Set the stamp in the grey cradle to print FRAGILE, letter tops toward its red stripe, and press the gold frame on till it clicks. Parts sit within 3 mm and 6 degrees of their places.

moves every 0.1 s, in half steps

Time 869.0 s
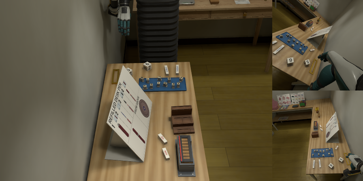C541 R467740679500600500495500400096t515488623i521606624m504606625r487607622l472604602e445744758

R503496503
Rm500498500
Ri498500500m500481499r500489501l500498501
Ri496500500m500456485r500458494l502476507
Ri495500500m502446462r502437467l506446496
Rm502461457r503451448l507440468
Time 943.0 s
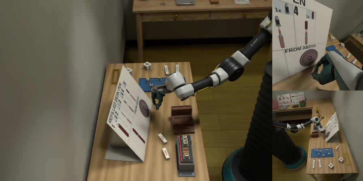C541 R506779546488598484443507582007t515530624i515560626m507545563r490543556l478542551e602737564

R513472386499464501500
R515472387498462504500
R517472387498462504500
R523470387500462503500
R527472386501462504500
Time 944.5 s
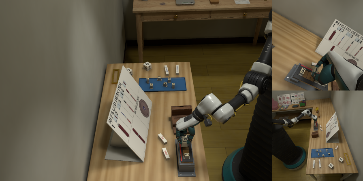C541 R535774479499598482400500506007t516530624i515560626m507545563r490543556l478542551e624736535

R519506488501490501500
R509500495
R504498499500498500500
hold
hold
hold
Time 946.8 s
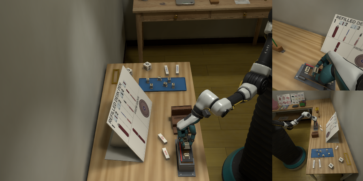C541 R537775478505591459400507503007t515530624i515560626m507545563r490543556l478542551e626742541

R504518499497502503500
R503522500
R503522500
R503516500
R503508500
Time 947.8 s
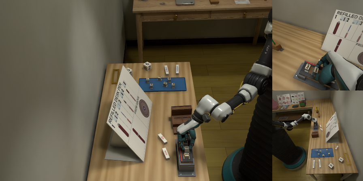C541 R537782478504591458400506504007t515530624i515560626m507545563r490543556l478542551e627744542

hold
hold
hold
R503492500
R501486499
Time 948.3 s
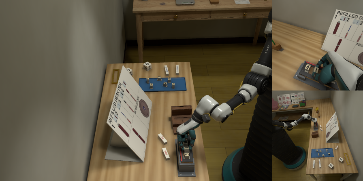C541 R537782478504591458400506504007t515530624i515560626m507545563r490543556l478542551e627744542

R501484499
R501484499
hold
hold
hold
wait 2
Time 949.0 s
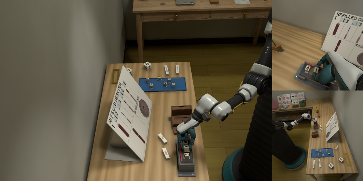C541 R537780478504591458400506504007t515530624i515560626m507545563r490543556l478542551e627743542

R503500500500500492500t502512497
R503502500502500487500
R501502501502500490500
R501502501
R503502500
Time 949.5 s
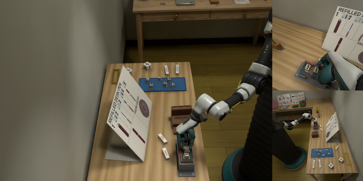C541 R537781478510590458401513504007t515530624i515560626m507545563r490543556l478542551e624742542

R503502500
R503504500
R503502500
R503500500
hold
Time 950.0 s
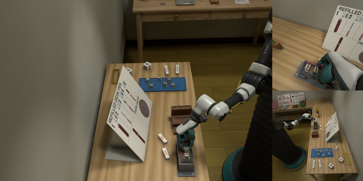C541 R537782478510590458401513504007t516530624i515560626m507545563r490543556l478542551e624742542

hold
R501492499
R501484499
R501482499
R504486499
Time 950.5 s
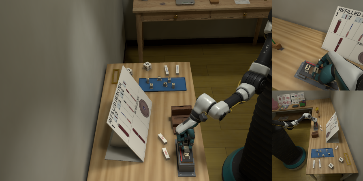C541 R537781478510590458401513504007t516530624i515560626m507545563r490543556l478542551e624742542

R504492499
R503494500
hold
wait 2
R503498500500498500500
R504500502500496500500
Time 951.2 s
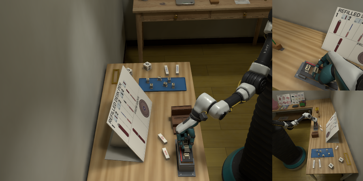C541 R537780478510590458401513503007t516530624i515560626m507545563r490543556l478542551e624742542

R503502503
R501504501
R501504499
R503502497
R504502499
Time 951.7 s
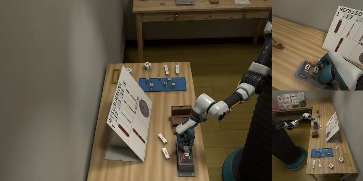C541 R537782478511590459401513502007t516530624i515560626m507545563r490543556l478542551e624742542

R503502500t500512496
hold
R503498500
hold
hold
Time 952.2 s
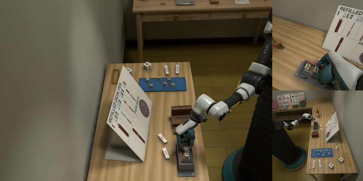C541 R537782478511590458401513502007t515530624i515560626m507545563r490543556l478542551e624742542

R503490500
R501484499
R501484499
R501486499
hold
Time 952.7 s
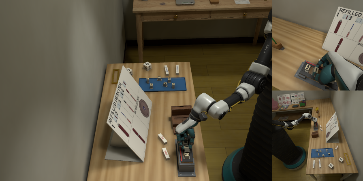C541 R537780478511590459401513502007t515530624i515560626m507545563r490543556l478542551e624742542

hold
hold
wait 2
R504494499511500506500
R506492497521500513500
R506492495528500518500
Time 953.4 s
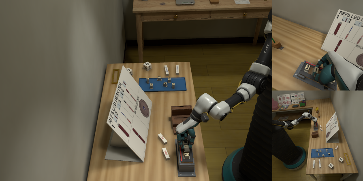C541 R537780478507593465400509503007t515530624i515560626m507545563r490543556l478542551e625741540

R504494496531502518500
R504496496525502515500
R504496496518500510500
R503498500508500506500
hold
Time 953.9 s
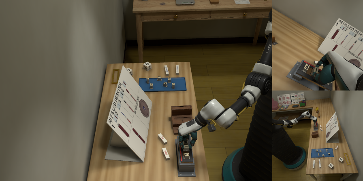C541 R537780478496598483400497504007t515530624i515560626m507545563r490543556l478542551e627738535

hold
hold
hold
R503502500
R503508500501502501500
R504510502
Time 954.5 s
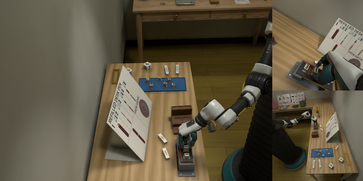C541 R537781478496598483400497505007t515530624i515560626m507545563r490543556l478542551e627738536

R503506500
R503502500
R503502500
R503502500
R503504500
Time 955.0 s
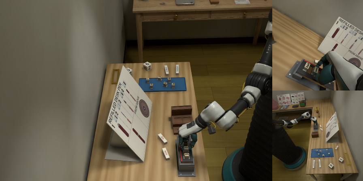C541 R537783478496598483400496505007t515530624i515560626m507545563r490543556l478542551e627739536

hold
hold
hold
Rt500506499i501494498
Rt501500500i500499500
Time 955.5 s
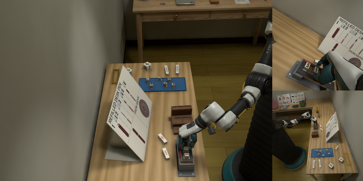C541 R537783478495598483400496505008t515530624i515560626m507545563r490543556l478542551e627739536

Rt500498500i500502500
Rt500496500i500504500
Rt500496500
Rt500498500i499505500m500500501r500499501l500500501
Rt500501500m500499505r500498504l501498503
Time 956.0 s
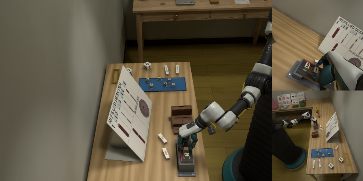C541 R537783478496598483400496505015t515526624i515566626m507545563r490542557l478542551e627739536

Rm500499504r500499503l501497504
R503488500i500500499m500499507r500499506l500499503
R504472499m499500505l500500502
R493460504499500501500i500499500l500500502
R474458516497502503500m500500502r500500502
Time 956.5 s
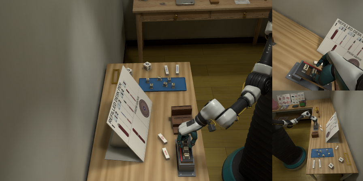C541 R536778479495598482400496505014t515527624i515568626m506543571r490541563l478540556e627738536

R448462535497506503500t500495500i500504500m500500502r500500502l500500502
R426470550497508503500m500500502r500500502
R412476564496508504500m500500502l501500502
R412484572496508504500t500499500m500500502r500499501
R421488583497510503500
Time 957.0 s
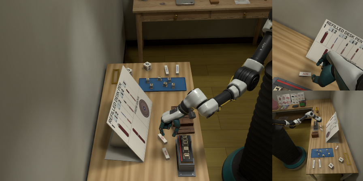C541 R516773493491598480401494512020t515522624i515571625m506543574r490540566l479540559e614736542

R436492593497510503500l500499501
R453494605497512503500
R471500612499512501500
R487504617499512501500
R498508620500512500500
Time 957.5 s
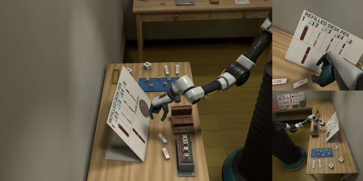C541 R506774521488597479403493522020t515522624i515572625m506543574r490540566l478539559e608741558

R506510618500512500500
R511510616500512500500
R512512618500510500500
R514512616500510497500
R515514618500512497500
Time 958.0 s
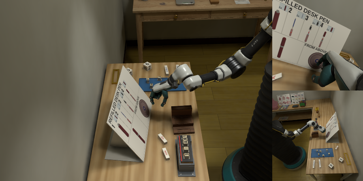C541 R508778551487597480405494531020t515522624i515572625m506543574r490540566l478539559e611748582

R518514615500512497500
R521514615501512499500
R522512617502512496500
R523512615502512496500
R526512615502512496500
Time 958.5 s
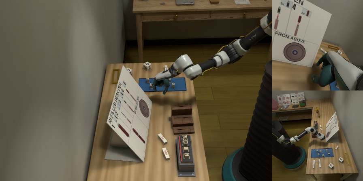C541 R513782581487597482409496541020t515522624i515572625m506543574r490540566l478539559e615746611

R528514614502514496500
R528514611503514494500
R528514606504514496500
R527516596504514496500
R525518579502512496500
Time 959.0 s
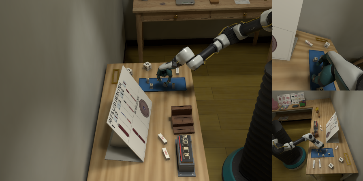C541 R519787607489598485415498552020t515522624i515572625m506543574r490540566l478539559e619732637

R521520563500510497500
R516518546500508497500
R512514530500506497500
R508508517
R504502507500502500500
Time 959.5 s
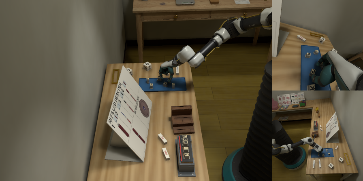C541 R523791617490598485417500556020t515522624i515572625m506543574r490540566l478539559e620725645

hold
hold
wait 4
R500498497
hold
hold
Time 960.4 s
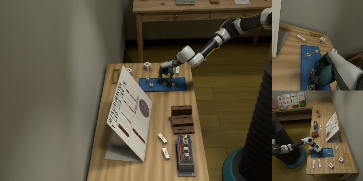C541 R522791617490598485418500557020t515522624i515572625m506543574r490540566l478539559e620725644

hold
R500506497
R500516497501502499500
R502526496
R502526496
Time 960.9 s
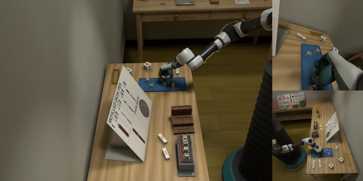C541 R522795616490599486418500557020t515522624i515572625m506543574r490540566l478539559e621730641

R503522497
R501516499t500505500i500495500
R501508499
Ri500495500
Rt500504500i500495500
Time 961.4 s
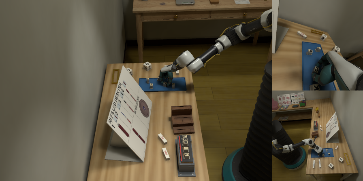C541 R522799616490599486418500557013t515527624i515566625m506543574r490540566l478539559e622734638

Rt500504500i500495500
Rt500504500i500495500
Rt500504500i501495500
Rt500501499i500497499
Rt501505498i501494498m500500499r500500499l501501499
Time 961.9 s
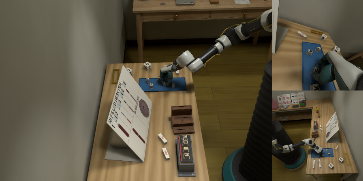C541 R522798616490599486418500557008t515530624i515562626m506543574r490540566l478539559e622733638

Rt501510497i501490497m500500497r500500497l501500497
R501488499t501512497i502490497l501500497
R501472499i502490497m500500497r500500497l501500497
R499456490500498500500m500500497r500500497l501500497
R494446473501494501500m500500497r500500497
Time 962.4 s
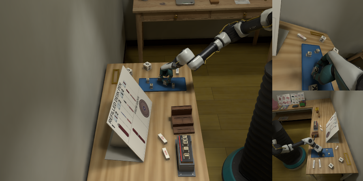C541 R522793615490598486418500557006t515531624i516561625m506544570r490540561l480539555e621730641

R485444446501490501500m500500497r500500497l500500498
R476448419500488503500
R472456397498486504500m500500497r500501497l500501498
R472462386498484504500
R474466385498484504500m500500497
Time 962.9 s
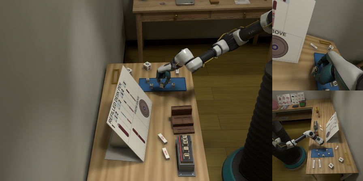C541 R516782593489598484412498547006t515531624i516561625m507544566r490540557l479540552e617738629

R477468385497486503500
R479468385497486503500m500501498r499501499l500501499
R484468384497488503500
R491470382498488504500
R499470383498486504500r500502499l500501500
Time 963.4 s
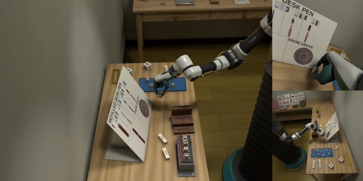C541 R511775563489598481407496536007t515531624i516561625m507545563r490541557l479541551e612748600

R506472384499486501500
R513474383500488500500
R520476385500488500500
R529478385500488500500
R535480385499488499500
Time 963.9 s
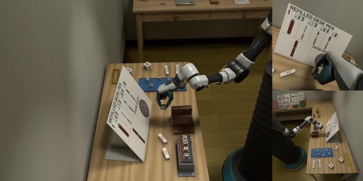C541 R516769534491598480403496526007t515531624i516561625m507545563r490543556l478542551e613749574

R540484388500488497500
R543486388501486499500
R546490388501488499500
R547494390501488499500
R550502393503488497500
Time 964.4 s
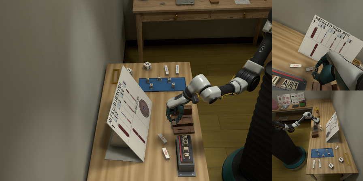C541 R526768506495598480401498515007t515531624i516561625m507545563r490543556l478542551e619745552

R548510400503486497500
R545514408501488499500t502511497
R539518422501488499500
R532518437501490499500
R524518455501492499500
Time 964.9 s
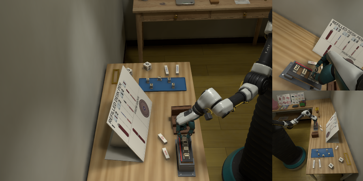C541 R536772486499598482400500505007t516531624i516561625m507545563r490543556l478542551e626741539

R519516471501494499500
R512510483
R506502492
hold
hold
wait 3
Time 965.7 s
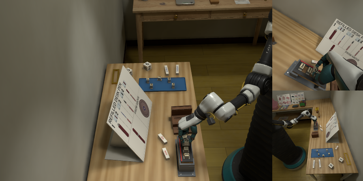C541 R538775482500599483400500503007t516531624i516561625m507545563r490543556l478542551e627740537

hold
R503496503
hold
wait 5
R504500499503500503500
R504506496504502504500
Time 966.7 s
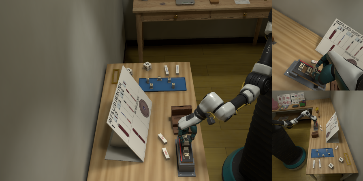C541 R538775483499599483400500503007t516531624i516561625m507545563r490543556l478542551e627740537

R504516496
R503522497
R503522500
R503516500
R501510501
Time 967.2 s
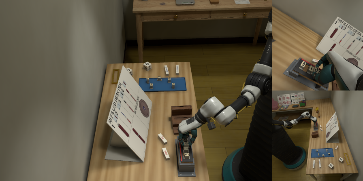C541 R538780482498599485400498504007t516531624i516561625m507545563r490543556l478542551e628740537

R503506500
R503502500
R503502500
R503502500
R503502500
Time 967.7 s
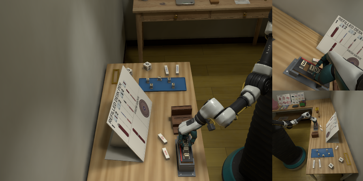C541 R538782482498599485400498504007t516531624i516561625m507545563r490543556l478542551e628740538

hold
hold
R503500500
hold
hold
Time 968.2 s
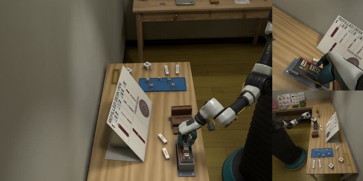C541 R538782482498599485400498504007t516532624i516562625m507545563r490543556l478542551e628740538

R503490500
R504482499
R504472499
R503468500
R503472500
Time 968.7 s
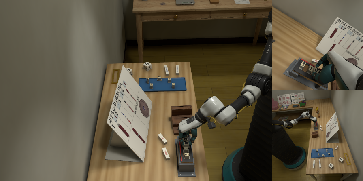C541 R538778482498599485400498504007t516531624i516561625m507545563r490543556l478542551e628740537

R501482499
R501490499
hold
hold
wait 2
R503500500501500504500
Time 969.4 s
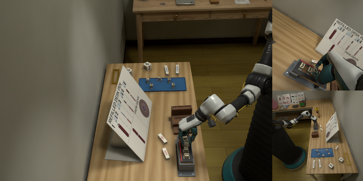C541 R538776482498599485400498504007t516531624i516561625m507545563r490543556l478542551e628740537

R504506502501500507500
R504512502
R503514500
R501514499
R503512500t501510497i501488496
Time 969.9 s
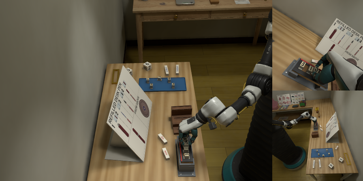C541 R538780482495599485400496504007t516531624i516561625m507545563r490543556l478542551e629741537

R503508500
R503504500
R503502500
R503502500
R503504500
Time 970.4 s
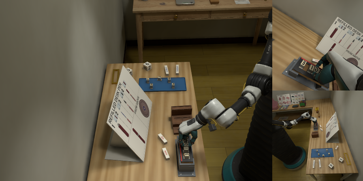C541 R538782483495599485400495504007t516531624i515561625m507545563r490543556l478542551e629741538

hold
R503502500
hold
R503502500
hold
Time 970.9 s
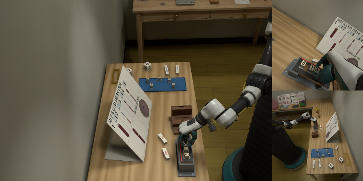C541 R538782483495599485400495504006t516532624i515561625m507545563r490543556l478542551e629741538

hold
R503492500
R503482500
R504472499
R504468499
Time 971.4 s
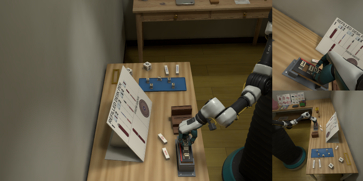C541 R538780483495599485400495504007t516531624i515561625m507545563r490543556l478542551e629741537

R503474500
R503480500
hold
hold
hold
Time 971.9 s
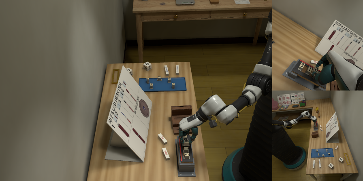C541 R538776483495599485400495504007t516531624i515561625m507545563r490543556l478542551e629741537

Rt500510498
hold
hold
hold
R500502500500496500500
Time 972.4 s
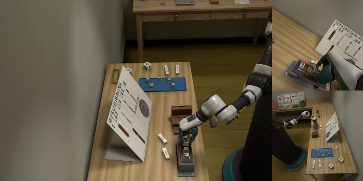C541 R538776483495599485400495503007t516531624i515561625m507545563r490543556l478542551e629741537

R499506499500494503500
R500512500
R503514500
R503516500
R503514500
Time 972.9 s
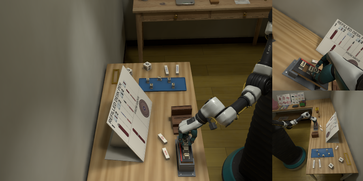C541 R537780482494599485400494501007t516531624i515561625m507545563r490543556l478542551e629741538

R501510501
R501504501
R503502500
R503502500
R503504500
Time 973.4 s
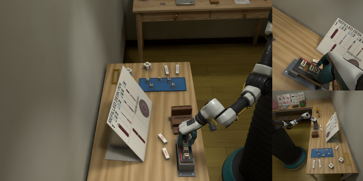C541 R537782483494599485400494501007t516530624i516561625m507545563r490543556l478542551e629742538

R501504499
hold
R501502499
Ri501491497
hold
